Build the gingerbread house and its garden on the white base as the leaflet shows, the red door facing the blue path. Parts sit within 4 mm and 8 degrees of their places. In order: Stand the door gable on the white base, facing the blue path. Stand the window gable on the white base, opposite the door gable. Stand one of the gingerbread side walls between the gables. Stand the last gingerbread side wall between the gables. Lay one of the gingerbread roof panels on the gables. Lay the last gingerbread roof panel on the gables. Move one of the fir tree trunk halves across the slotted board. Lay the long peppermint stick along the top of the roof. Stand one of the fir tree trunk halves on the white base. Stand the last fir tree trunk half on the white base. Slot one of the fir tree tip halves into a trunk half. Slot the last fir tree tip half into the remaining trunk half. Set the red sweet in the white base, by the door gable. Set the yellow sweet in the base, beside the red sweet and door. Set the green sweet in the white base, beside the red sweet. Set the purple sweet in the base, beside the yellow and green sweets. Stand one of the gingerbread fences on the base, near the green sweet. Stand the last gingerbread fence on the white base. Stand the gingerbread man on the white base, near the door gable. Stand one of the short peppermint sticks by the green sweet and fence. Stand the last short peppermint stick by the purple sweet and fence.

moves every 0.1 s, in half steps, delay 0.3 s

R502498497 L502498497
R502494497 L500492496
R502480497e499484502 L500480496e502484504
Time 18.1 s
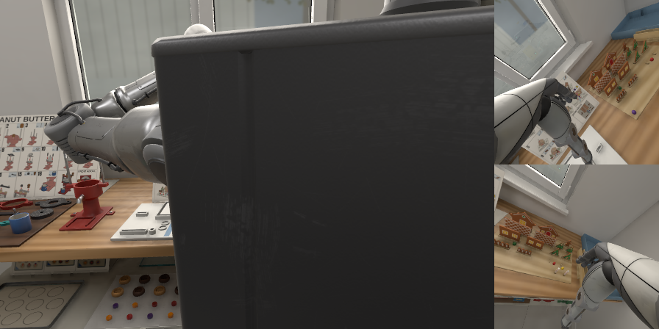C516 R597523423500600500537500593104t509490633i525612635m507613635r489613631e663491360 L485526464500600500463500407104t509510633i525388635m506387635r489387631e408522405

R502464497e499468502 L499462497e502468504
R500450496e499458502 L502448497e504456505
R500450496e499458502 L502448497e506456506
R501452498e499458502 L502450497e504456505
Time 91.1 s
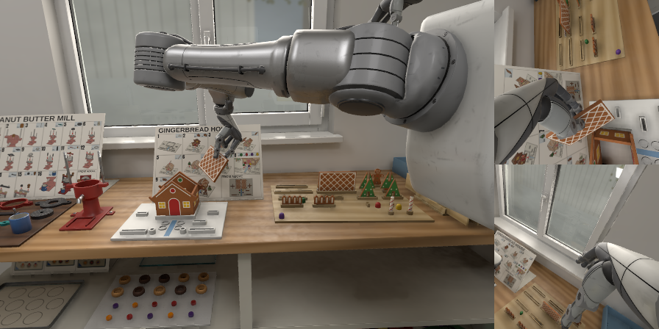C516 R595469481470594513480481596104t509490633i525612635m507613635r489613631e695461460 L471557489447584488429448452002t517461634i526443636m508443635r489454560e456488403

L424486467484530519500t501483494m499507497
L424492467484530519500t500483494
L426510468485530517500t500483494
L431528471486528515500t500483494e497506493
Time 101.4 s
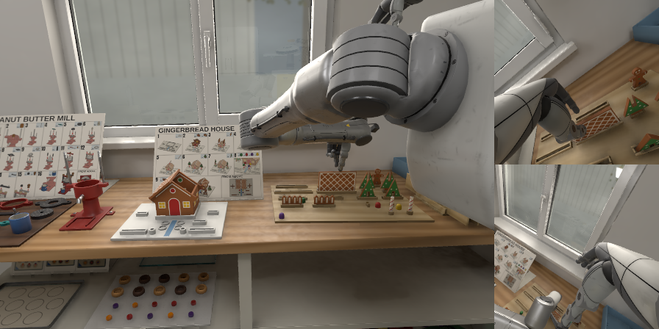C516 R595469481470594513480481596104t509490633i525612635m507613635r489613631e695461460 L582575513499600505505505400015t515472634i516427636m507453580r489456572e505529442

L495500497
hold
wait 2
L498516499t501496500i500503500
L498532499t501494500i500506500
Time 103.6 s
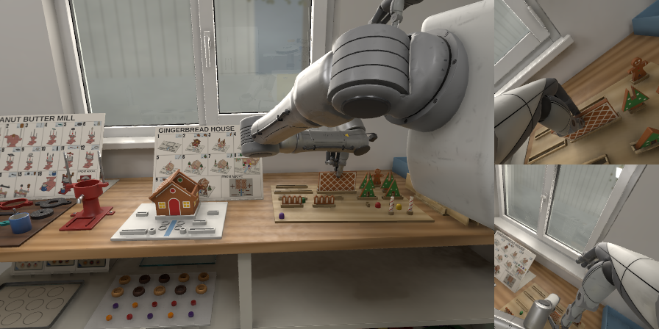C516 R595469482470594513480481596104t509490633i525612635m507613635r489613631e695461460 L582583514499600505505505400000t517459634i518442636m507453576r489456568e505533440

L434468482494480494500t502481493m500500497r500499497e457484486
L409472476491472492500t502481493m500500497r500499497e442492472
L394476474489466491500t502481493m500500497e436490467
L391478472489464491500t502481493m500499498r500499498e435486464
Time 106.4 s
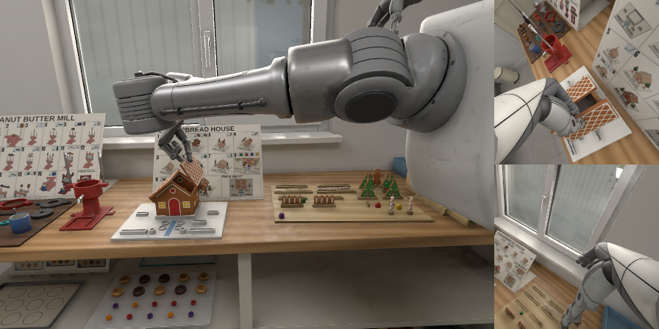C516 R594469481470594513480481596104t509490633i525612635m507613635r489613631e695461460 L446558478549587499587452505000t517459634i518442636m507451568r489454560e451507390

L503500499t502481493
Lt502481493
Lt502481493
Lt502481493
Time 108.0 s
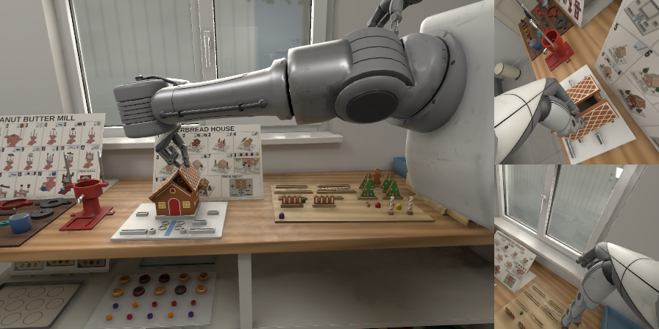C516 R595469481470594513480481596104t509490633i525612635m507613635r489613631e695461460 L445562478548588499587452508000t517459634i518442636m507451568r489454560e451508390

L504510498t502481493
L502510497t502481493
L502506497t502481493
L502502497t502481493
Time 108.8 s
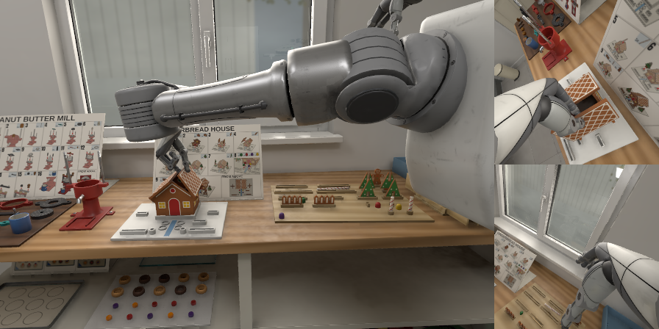C516 R595469481470594513480481596104t509490633i525612635m507613635r489613631e695461460 L445566478549587498587451506000t517459634i518442636m507451568r489454560e451510390

L504498498t500499500i500501500
Lt500501500i500499500
hold
Lt500501499i500500499
Lt500501500i500499500
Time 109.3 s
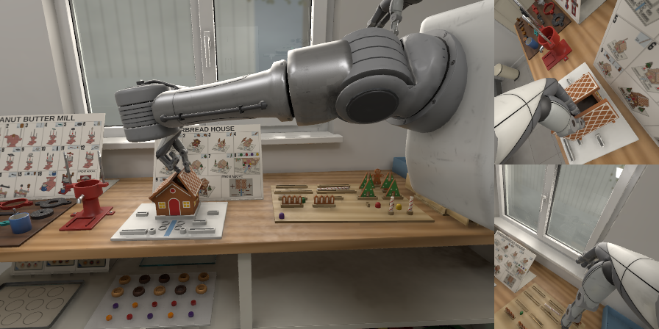C516 R595469481470594513480481596104t509490633i525612635m507613635r489613631e695461460 L445566478549587498587451506000t517460634i518441636m507451568r489454560e451510390

Lt499504500i499496500
L503496499t499507500i499490499m500502504r500502505
L501494498501500503500t499510500i499488499m500501504r500501506
L501494498500500507500t499507500m500501508r500501506
L502492497500500512500m500500504r500501506
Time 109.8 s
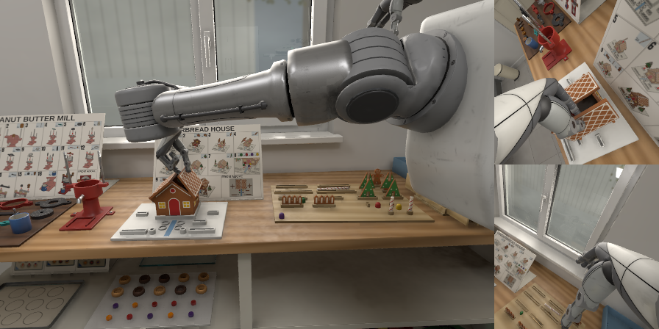C516 R595469481470594513480481596104t509490633i525612635m507613635r489613631e695461460 L445566478549587498587451506003t516464634i517438636m507451568r489454560e451510390

L502492497501500514500i499498501
L501490498501500517500m500500502r500501504
L501492498501500517500m500499504
L501492498501502514500
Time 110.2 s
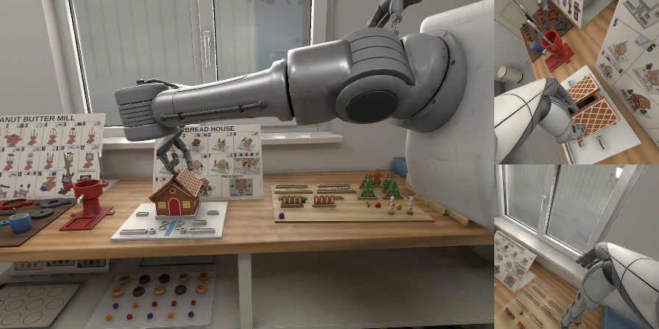C516 R595469481470594513480481596104t509490633i525612635m507613635r489613631e695461460 L444566478543590498590457506016t515472634i517427635m507453575r489456568e451510390

L501494498500500512500m500500502
L501494498500500512500t500499500m500500502
L501496498499500509500
L499496497500500507500m500500502
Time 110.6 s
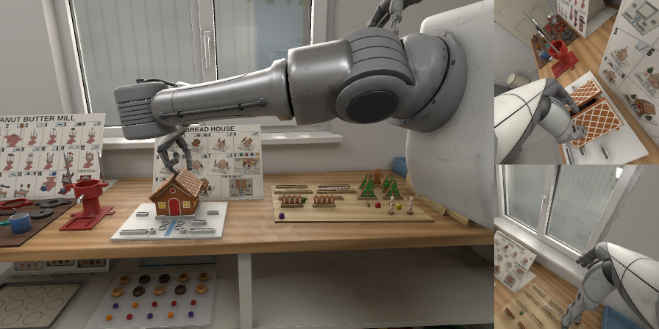C516 R595469481470594513480481596104t509490633i525612635m507613635r489613631e695461460 L443565478533594498594467506017t515472634i516426636m507452578r489456571e451509389

L499496497500500507500
L499498497500500507500
L501498498500500507500
L498490499500500507500
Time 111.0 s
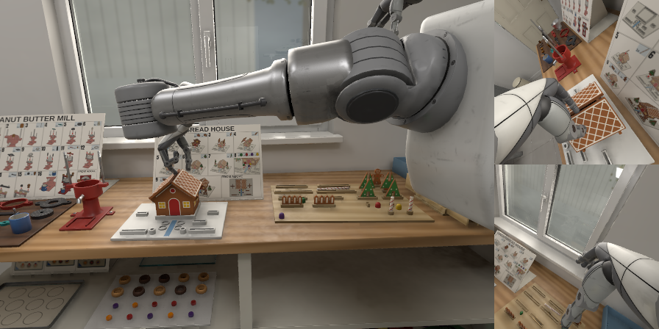C516 R595469481470594513480481596104t509490633i525612635m507613635r489613631e695461460 L442564478526596498596474506015t515471634i516426636m507453580r489456571e451509389

L497478498500500507500
L507468500500502507500e501482510
L528462503503508507500e501484510
L557468510504516505500e504498509
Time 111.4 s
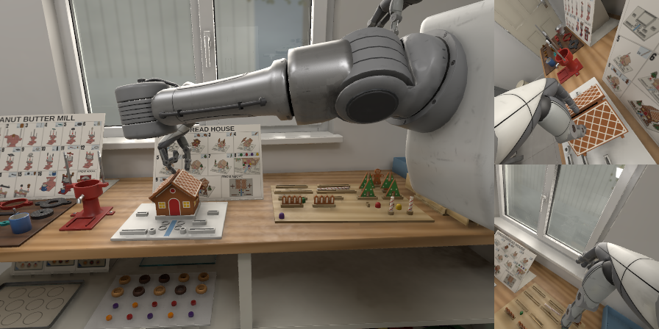C516 R595469481470594513480481596104t509490633i525612635m507613635r489613631e695461460 L442563478521598498598479506015t515471634i516426636m507453580r489456571e451509390

L586484516506522501500e507508516
L605498518505528499500e509516520
L612506520507530497500e512520526
L612510520507530497500e514524527
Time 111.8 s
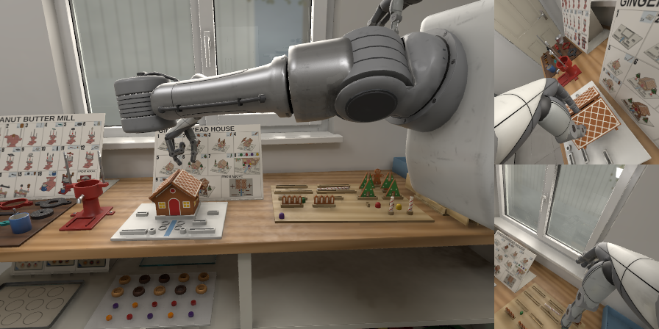C516 R595469481470594513480481596104t509490633i525612635m507613635r489613631e695461460 L449557480517599499598483497015t515471634i516426636m507453580r489456571e451507390

L612510520508528498500e519528535
L610510519508528498500e521528536
L610510519508530498500e525528540
L610510519507530497500e527528541
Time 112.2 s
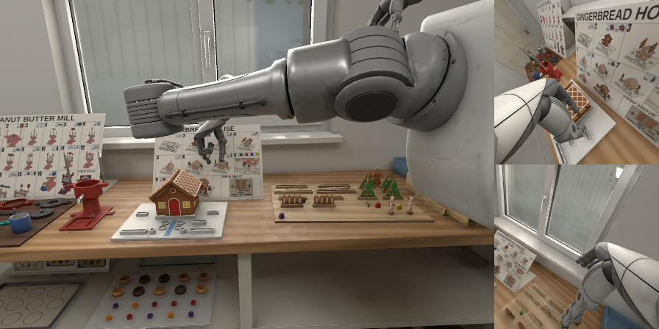C516 R595469481470594513480481596104t509490633i525612635m507613635r489613631e695461460 L473559485518598500595483475015t515471634i516426636m507453580r489456571e453510394

L612512520507530497500e530530543
L609510520508528498500e533528545
L609510520508528498500
L610510519508530498500
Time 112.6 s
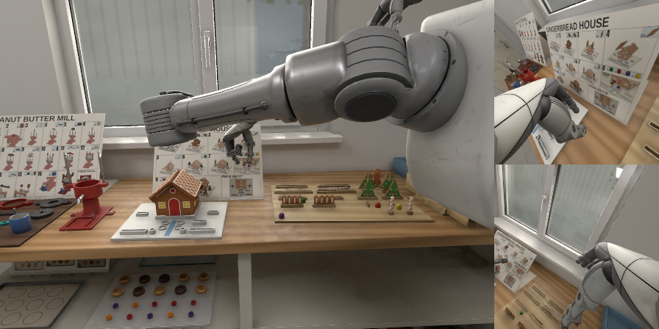C516 R595469481470594513480481596104t509490633i525612635m507613635r489613631e694461460 L496562489519598502587484454015t515471634i516426636m507453580r489456571e457516402

L610510519508530498500
L610512519508528498500
L607510519508528498500e549520547
L607510519508530498500e550518546
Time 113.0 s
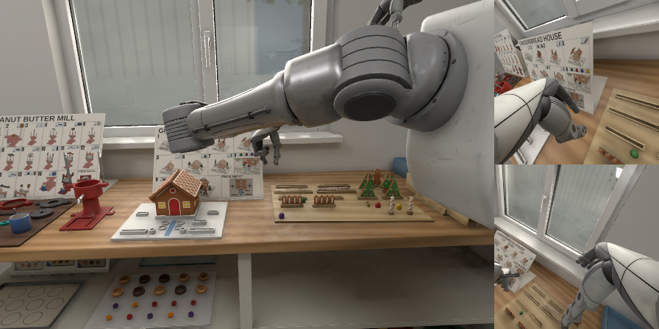C516 R595469481470594513480481596104t509490633i525612635m507613635r489613631e694461460 L520564494520598503575486435015t515471634i516426636m507453580r489456571e465522412

L610510519508530498500e552518545
L610510519508528498500e555518544
L607510519508528498500e559516542
L607510519508530498500e561518538
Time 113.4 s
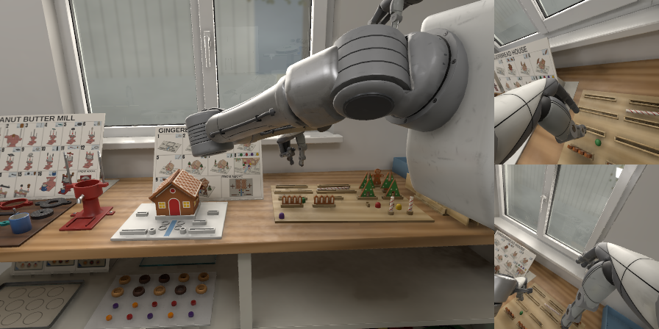C516 R595469481470594513480481596104t509490633i525612635m507613635r489613631e694461460 L543567499521598503559490420015t515471634i516426636m507453580r489456571e475527422

L607512519508530498500e562516537
L607512519508528498500e563514535
L607510519508528498500e564510533
L605512518508528498500e566512530
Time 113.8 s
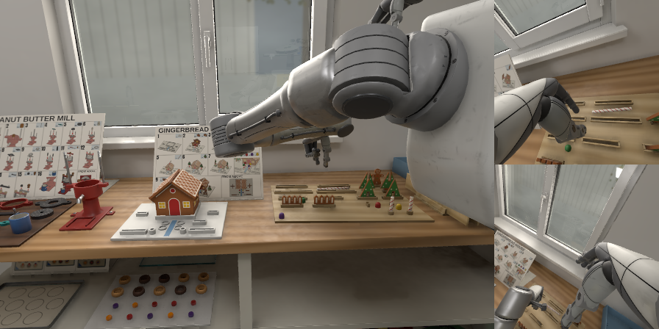C516 R595469481470594513480481596104t509490633i525612635m507613635r489613631e695461460 L569570505523597503538494408015t515471634i516426636m507453580r489456571e491531433

L604514520509528496500e565510527
L596518518509526496500e563508523
L578522514508520498500
L555524509505514499500
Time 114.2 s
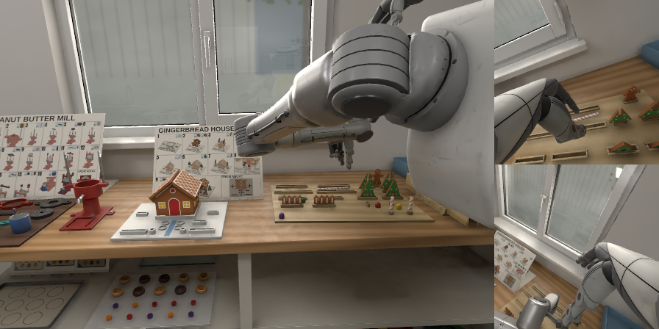C516 R595469481470594513480481596104t509490633i525612635m507613635r489613631e694461460 L593573509524597504517499402015t515471634i516426636m507453580r489456571e506533440

L528524503
L509522501501502498500
L501514498
hold
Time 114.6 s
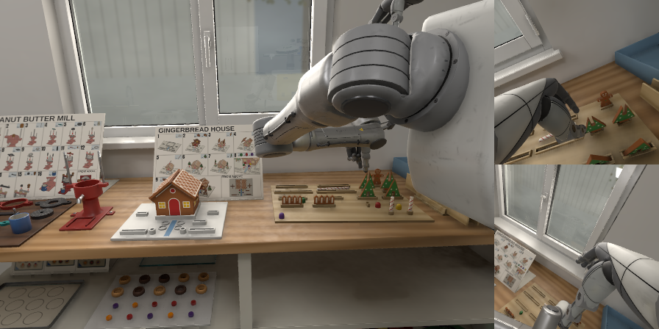C516 R595469482470594513480481596104t509490633i525612635m507613635r489613631e694461460 L606578512525597504506502400015t515471634i516426636m507453580r489456571e514534443

L498500499
hold
hold
hold
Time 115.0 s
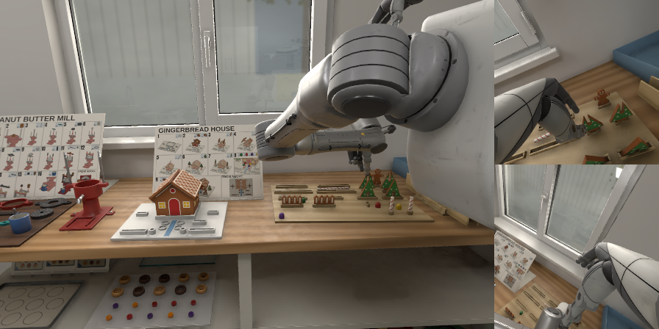C516 R595469481470594513480481596104t509490633i525612635m507613635r489613631e695461460 L606580512525597504506503400015t515471634i516426636m507453580r489456571e516536442

hold
hold
L495498497
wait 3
L501518498t500498500i500505500
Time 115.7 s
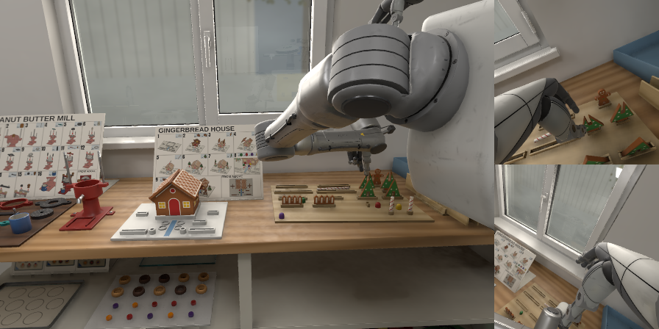C516 R595469481470594513480481596104t509490633i525612635m507613635r489613631e695461460 L606581512525597504506503400015t515471634i516426636m507453580r489456571e515536442

L505536499t501495500i501507500
L508536498i501507500
L505524499t501496500i501507499
L504512498t501496500i501507500
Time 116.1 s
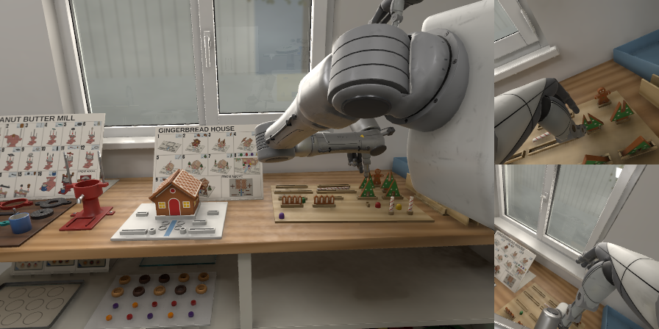C516 R595469481470594513480481596104t509490633i525612635m507613635r489613631e695461460 L606583512525597504506502400013t515470634i516429636m507453580r489456571e515537442

Lt501496500i501506500
Lt500496500i500505500
Lt501496500i501506499
Lt500496500i500505499
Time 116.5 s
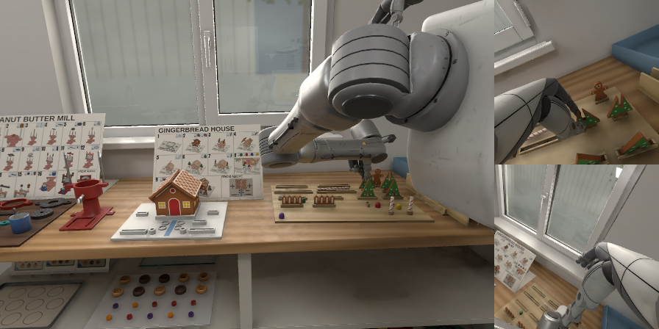C516 R595469482470594513480481596104t509490633i525612635m507613635r489613631e695461460 L607588512525597504506502400003t516465634i517437636m507453581r489456571e518541441

Lt500499499i500502499
Lt501494498i501506498m500500498r500500499
Lt501488496i502511496m500500496r500500497
Lt501485495i502514494
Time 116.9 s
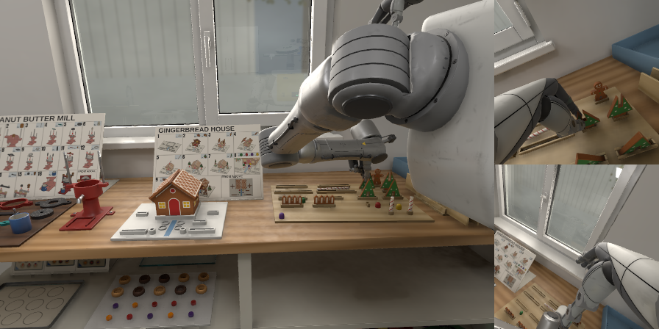C516 R595469481470594513480481596104t509490633i525612635m507613635r489613631e695461460 L607588512525597504506503400000t516462635i518442636m507453581r489456571e518541441

L497496498t501486496i502513495m500500497r500500497
L497486498t501486496i502514495m500500497r500500497e497488505
L499472497t501486495i502513495m500500497r500500497e497480510
L499456497t501487496m500500497r500500497e497476512
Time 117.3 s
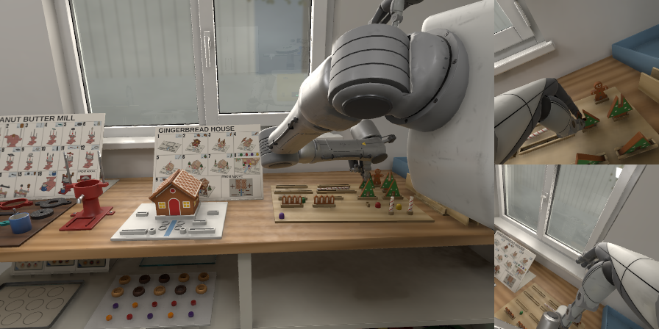C516 R595469481470594513480481596104t509490633i525612635m507613635r489613631e695461460 L607588512525597504506503400000t517461634i518443635m507453577r489456569e518541441

L499442497t501487495m500500497r500499497e497472512
L499420497t501487495m500500497r500499497e494458518
L499400497t501487496m500500497r500499497e494446522
L497390498t501487496m500500497e494440522
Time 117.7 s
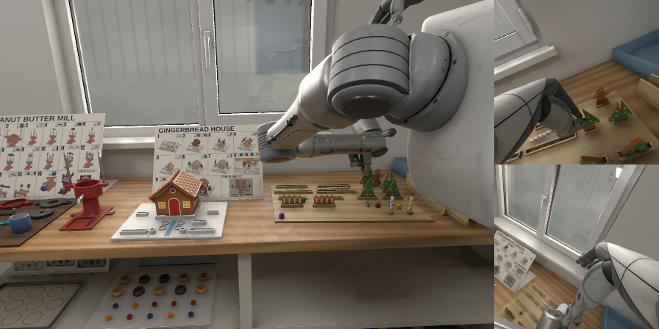C516 R595469481470594513480481596104t509490633i525612635m507613635r489613631e695461460 L607582512526597504506503400000t517460634i518443635m507453573r489456565e517537442

L490386497t501487496m500500497r500499498e490434520
L476388493t501486495m500499498e480436514
L460396488t501486495r500498499e468440507
L436412486501500503500t501486495m500499499
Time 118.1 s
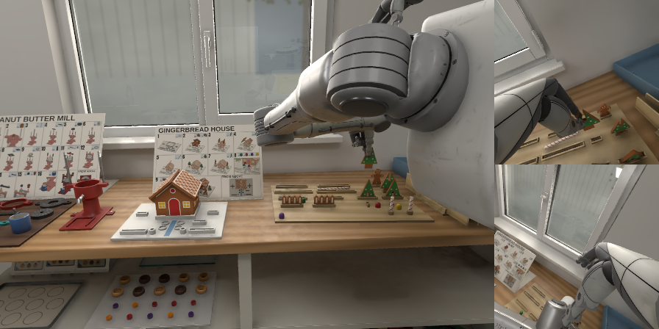C516 R595469482470594513480481596104t509490633i525612635m507613635r489613631e695461460 L607561513526597504506503400000t517460634i518443635m507452570r489455562e515527446

L415430482t501487496
L400452480499500502500t501487496
L392472478498500503500t501487496
L388486478t501487496e410484451
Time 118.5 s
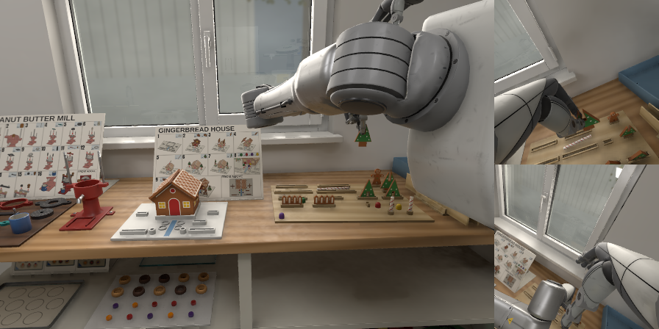C516 R595469481470594513480481596104t509490633i525612635m507613635r489613631e695461460 L597540510525597505506504400000t517460634i518443635m507451568r489453560e507515447

L388492478498500503500t501487495
L387496475t501487495
L389498476500500504500t501487495
L388498478t501487496
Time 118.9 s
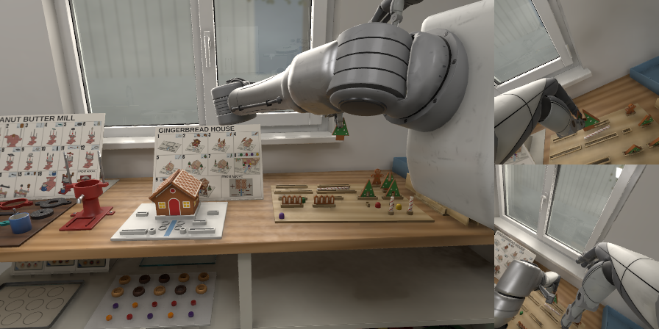C516 R595469481470594513480481596104t509490633i525612635m507613635r489613631e695461460 L571535505523597505506504400000t517460634i518443635m507451568r489453560e485510436

L389496479t501487496
L390496477499500502500t501487496e432478422
L390496477500500504500t501486496
L391494475t501486496
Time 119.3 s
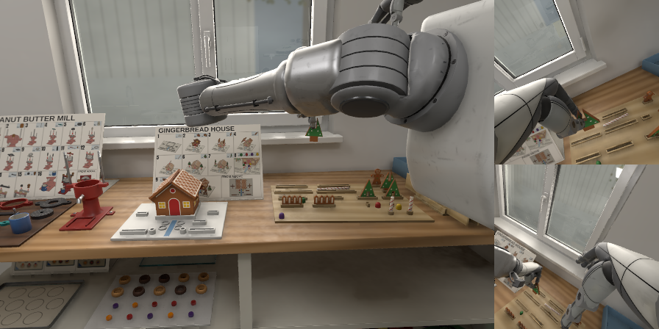C516 R595469481470594513480481596104t509490633i525612635m507613635r489613631e695461460 L550534501521598505506504400000t517460634i518443635m507451568r489453560e472509424

L391496475498498503500t501486496
L390494477t501487495
L392494478501500503500t501487495
L392496478500500504500t501487495
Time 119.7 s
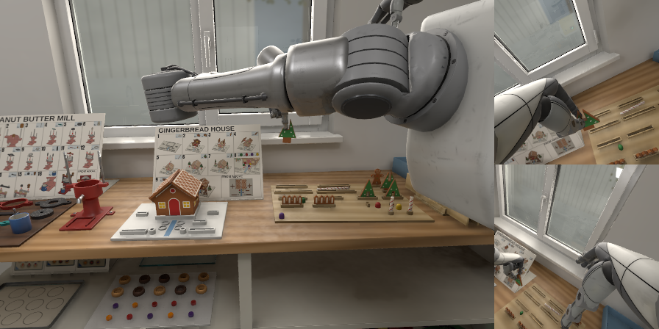C516 R595469481470594513480481596104t509490633i525612635m507613635r489613631e695461460 L526534496519598505506504400000t517460634i518443635m507451568r489453560e458504406

L390496477t501487496
L392494478501500503500t501487496e482460433
L393494476501500503500t501487496
L393494476500498504500t501486495
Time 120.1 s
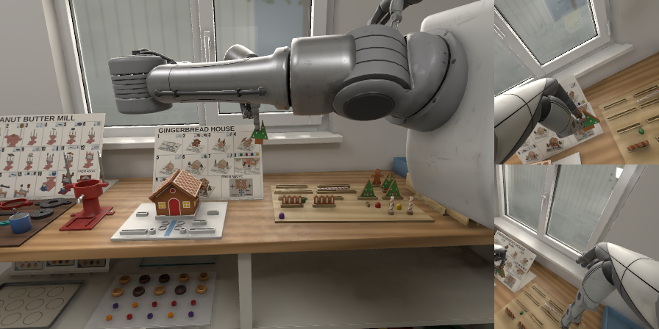C516 R595469481470594513480481596104t509490633i525612635m507613635r489613631e695461460 L502533492517598505506504400000t517460634i518443635m507451568r489453560e450497389

L392494478t501486495
L392494478t501486496
L393496476500500504500t501487496
L393494476t500487496
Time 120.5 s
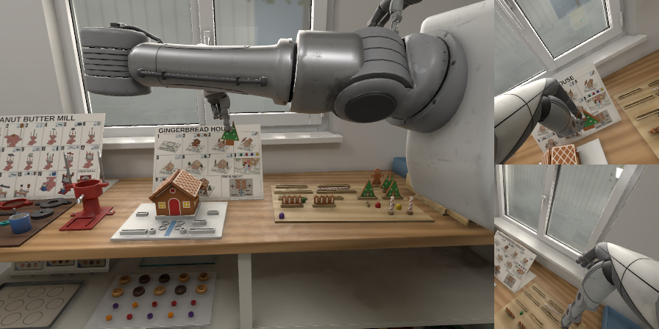C516 R595469481470594513480481596104t509490633i525612635m507613635r489613631e694461460 L478533487515599505507504400000t517460634i518443635m507451568r489453560e447489374

L393494476500498504500t501487495
L395494477t501487495
L395496477500500504500t500487495
L392496478t500487496
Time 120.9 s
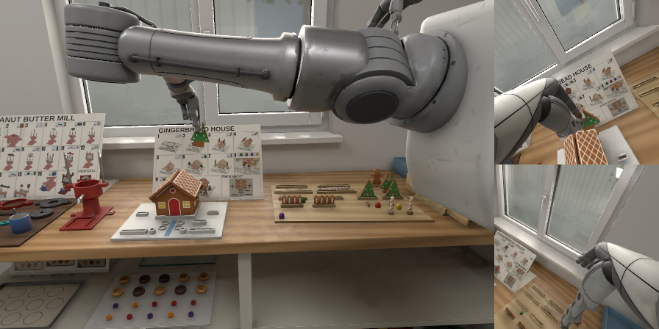C516 R595469481470594513480481596104t509490633i525612635m507613635r489613631e695461460 L451532481513599505507504400000t517460634i518443635m507451568r489453560e446483365

L393502476500500504500t500487496
L398520476500498504500t500487496e499516513
L406538479t500486495e498524522
L421562484501500503500t500486495
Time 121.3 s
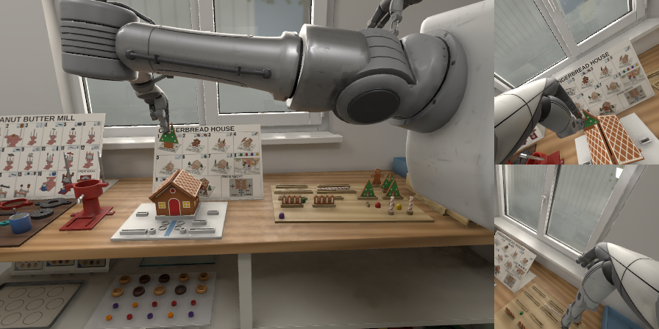C516 R595469481470594513480481596104t509490633i525612635m507613635r489613631e695461460 L430532477512599505507505400000t517460634i518443635m507451568r489453560e446483363

L440582488500500504500t500486495
L464598490t500487496
L482604494t500487496
L496608495t500487496
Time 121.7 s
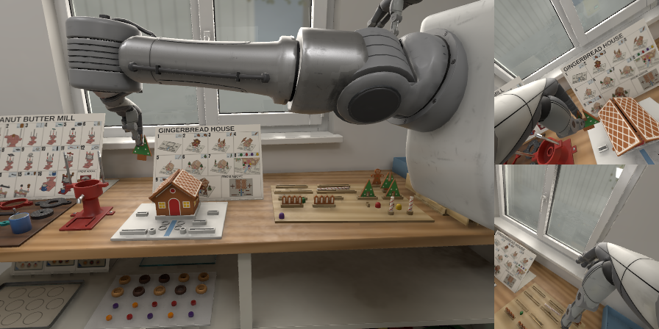C516 R595469481470594513480481596104t509490633i525612635m507613635r489613631e695461460 L411543474510599506507505400000t517460634i518443635m507451568r489453560e446487367

L502604497t500486495
L504592498t500486495e506552517
L505576499t500486495e506540522
L503552499t500487496
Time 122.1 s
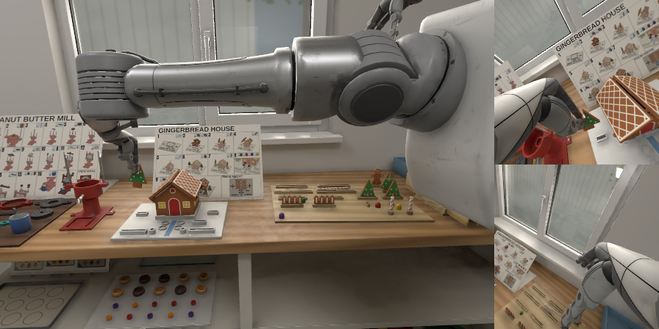C516 R595469481470594513480481596104t509490633i525612635m507613635r489613631e695461460 L407568473509599505507504400000t517460634i518443635m507451568r489453560e446502371

L504532498t500487496
L504516498t500487496
L504506498t500486495
Lt500486495
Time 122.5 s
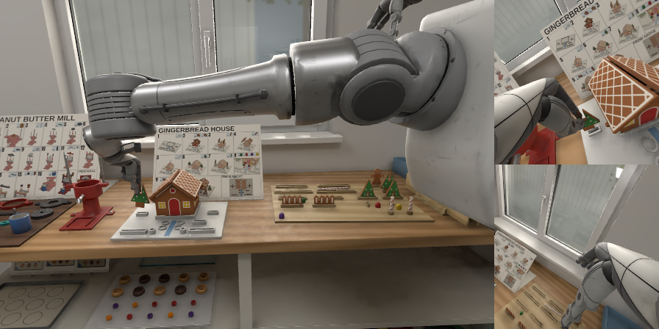C516 R594469481470594513480481596104t509490633i525612635m507613635r489613631e695461460 L407581473509599505507505400000t517460634i518443635m507451568r489453560e446507373

Lt500486495
Lt500487496
Lt500487496
Lt500487496
Lt500486495
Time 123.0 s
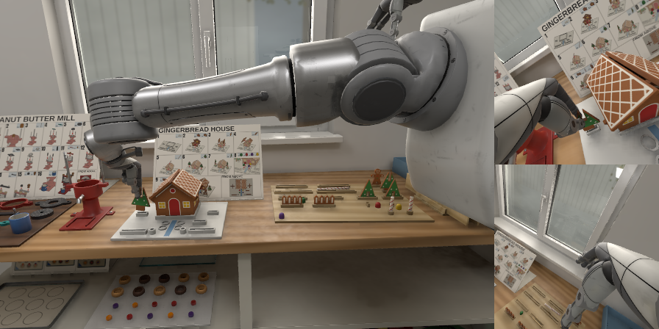C516 R595469481470594513480481596104t509490633i525612635m507613635r489613631e695461460 L407583473509599505507505400000t517460634i518443635m507451568r489453560e447509373

L504496498t500486495
L507496497t500486495
L507496497t500487495
Lt500487495
